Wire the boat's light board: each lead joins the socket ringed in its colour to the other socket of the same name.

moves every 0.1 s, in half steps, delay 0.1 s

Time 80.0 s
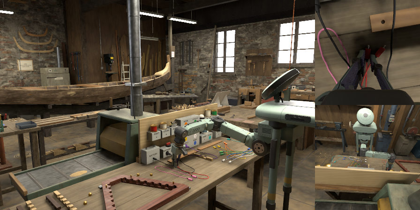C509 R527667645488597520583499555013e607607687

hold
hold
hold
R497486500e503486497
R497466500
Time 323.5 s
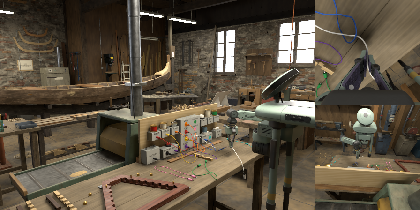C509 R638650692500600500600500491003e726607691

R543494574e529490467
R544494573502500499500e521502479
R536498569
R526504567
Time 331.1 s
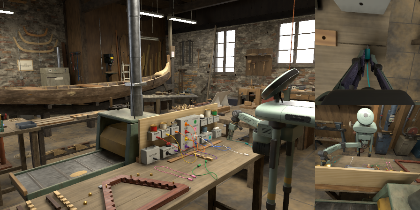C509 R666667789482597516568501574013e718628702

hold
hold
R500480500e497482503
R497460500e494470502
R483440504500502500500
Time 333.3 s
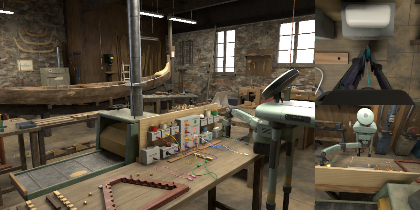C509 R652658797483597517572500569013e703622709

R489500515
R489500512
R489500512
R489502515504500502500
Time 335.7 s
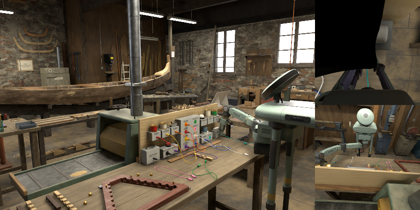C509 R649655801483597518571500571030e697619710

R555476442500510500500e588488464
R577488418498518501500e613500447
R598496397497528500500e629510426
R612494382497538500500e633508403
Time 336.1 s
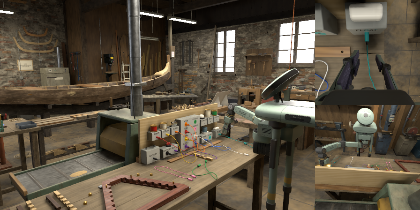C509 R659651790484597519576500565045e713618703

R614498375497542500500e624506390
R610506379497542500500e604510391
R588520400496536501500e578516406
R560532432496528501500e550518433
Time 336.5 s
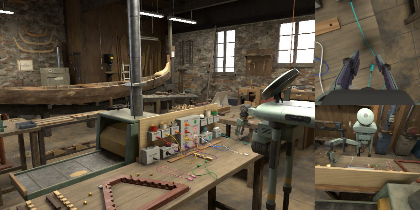C509 R685651762491597523593499538045e743621677

R534534460496520501500
R516528481497510500500
R505516493
R502508499
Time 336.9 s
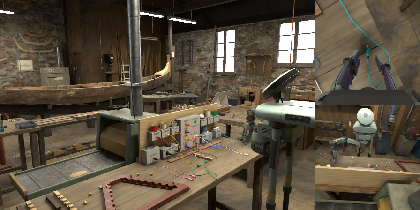C509 R691657755493597523596500527045e747624671

hold
hold
hold
hold
R500514500500500500485
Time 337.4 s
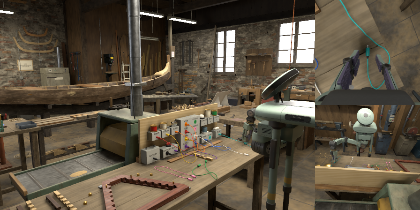C509 R691657754493597522596500527045e747624671

R500530500
R502542499
R503542500
R500532500
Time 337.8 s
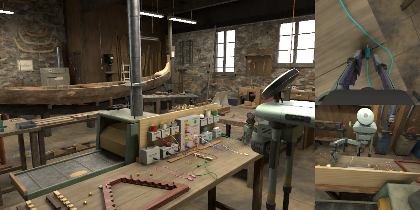C509 R691664754493597522596500527030e747627671

R500518500e504500499
Re499494498
hold
R500502500499500498500
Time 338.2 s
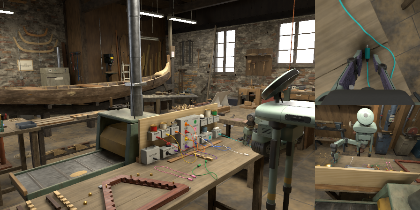C509 R691667754493597523596500527030e748628670

R500502500499500498478
hold
hold
hold
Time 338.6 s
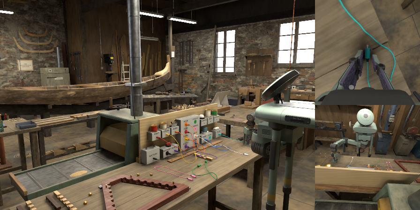C509 R691667754494597522596500527016e747628670

hold
hold
hold
hold
R500480500
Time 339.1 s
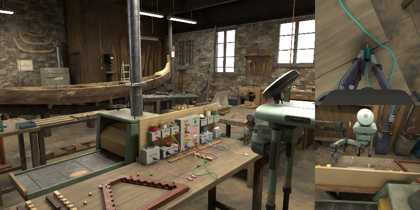C509 R691667754494597522596500527013e747628670

R498460501
R484440503500498500500
R468438506500496500500e481462524
R438452511502490499500e472466538
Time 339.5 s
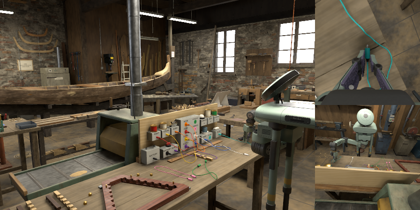C509 R689658755494597522596500528013e745623673

R412476515502482499500e462480551
R392488519501476502500e451490563
R384490521501472502500e443486565
R378490521501470502500
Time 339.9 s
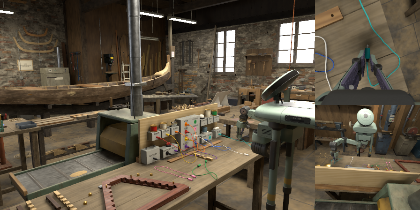C509 R673653758492597521592500538013e738620682

R377492519501470502500
R378498524501472502500e423492564
R374508529501472502500e413494564
R385522536501476502500e415504558
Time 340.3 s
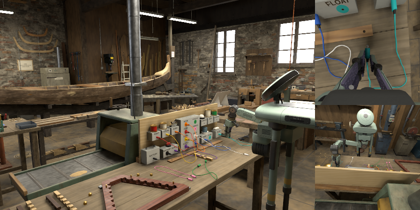C509 R644652763486597519581500559013e718617699

R405532537501482502500
R440532528501490502500
R470522518
R494510508
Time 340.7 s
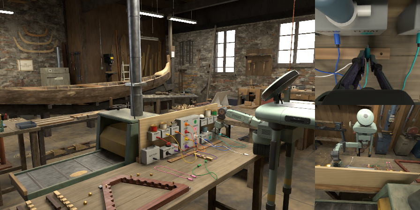C509 R627657769484597517573500568013e707620707

R500504503
hold
hold
hold
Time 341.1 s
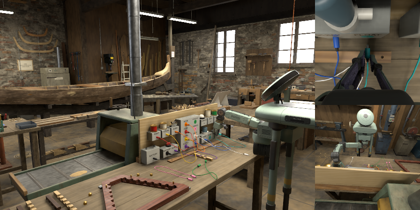C509 R627658770484597517574500568013e707621707

R498500504
R494500508500498500500
R489502515
R487502516500496497500
R486500515
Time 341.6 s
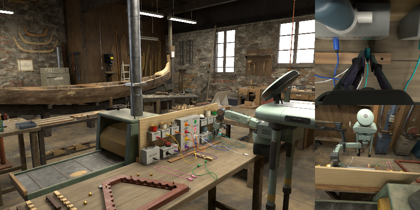C509 R625658772484597517573500569013e704621708

R488500513
R490500513501500502500
R490502513503500503500
R487502516504500505500
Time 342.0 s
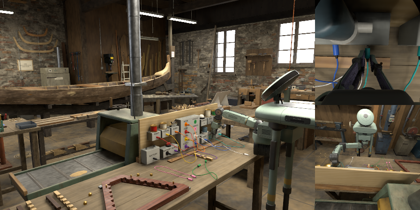C509 R623658774484597517572500570013e701621709

R489502520507502505500e498502501
R489502520507502505500e494496502
R489502520
R490504519
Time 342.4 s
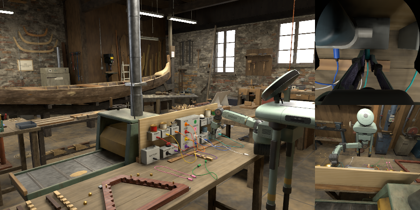C509 R622658776483597518572500570014e700621709

R493504517
R498502510503502500500
R503500503500502497500
R503500500
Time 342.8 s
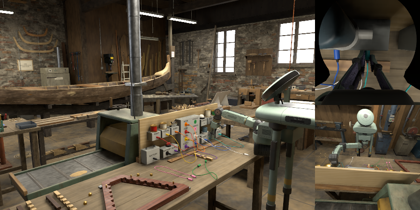C509 R621658776483597517571500570013e699620710

hold
R501502502500502500500
hold
hold
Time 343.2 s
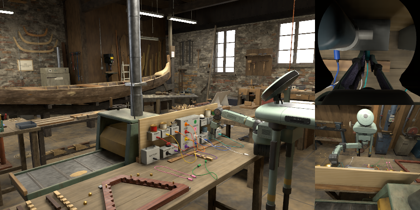C509 R621658776484597517572500570013e699620710

R504502502500500500510
R504502502500500500506
hold
hold
hold
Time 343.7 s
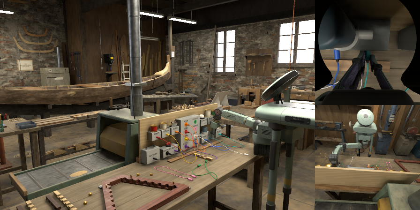C509 R621658776483597517572500570013e699620710

hold
hold
R500500500
R502490499500500500526
R503472495
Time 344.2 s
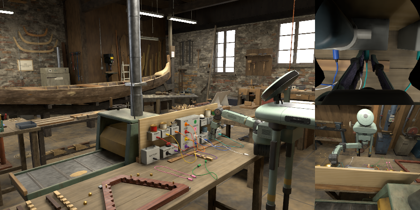C509 R622658776484597517572500570019e699620710

R516460481500498500500
R533464461500492500500e540480482
R544478444500478500500
R541490438500458500500
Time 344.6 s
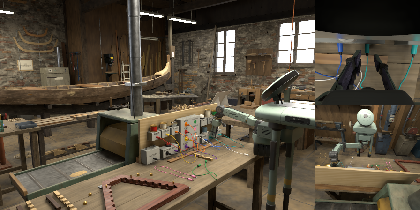C509 R626651771483597517569500573043e707617706

R536498435499440498500
R535498430499426498500e550524475
R534498426497418500500e546524476
R535496425497414500500e537522479
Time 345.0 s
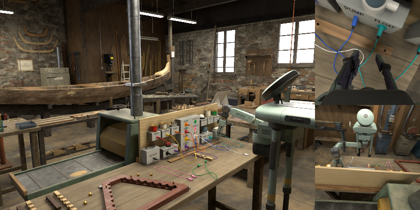C509 R634650756478597508530499595045e718622701

R534498426497416500500e536518477
R534498426499416498500e535490473
R535496427500418500500e534466468
R537498426499416498500e534466466
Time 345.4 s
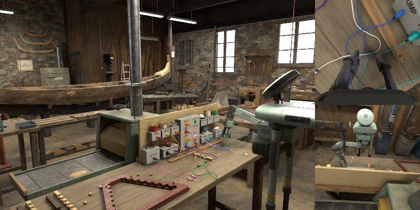C509 R641650743477597496478499597045e724623697

R537498426497416500500e529464467
R535498427497416500500e527460467
R537496423497414500500e525454462
R537496423497414500500e521450460
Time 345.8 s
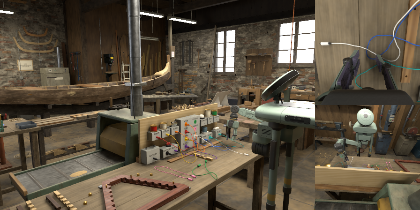C509 R648649728484597484427499568045e731615689

R535496427499418498500e520458462
R538496428500416500500e518466463
R538498428498416501500e519480467
R536496429497418500500e519482467
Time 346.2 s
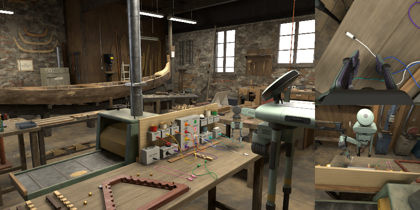C509 R657648710498597478400499506045e736605679

R533502434499418498500e515486471
R528510444499420498500e512486474
R523524459499428498500e511504488
R513536478497442500500e508526506
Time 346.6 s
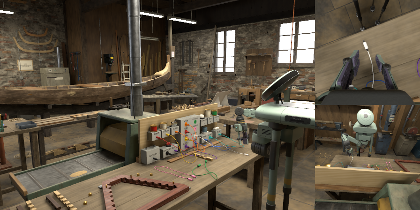C509 R664650697512597480414500449045e739604674

R505540490498462501500e504528510
R500532497500480500500e500508503
R499518498e500494497
R500506500e500494497
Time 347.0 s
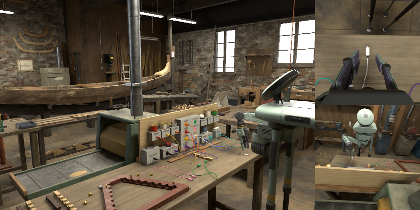C509 R665657695516597484429500429045e740606675

hold
hold
hold
hold
R500514500500500500485
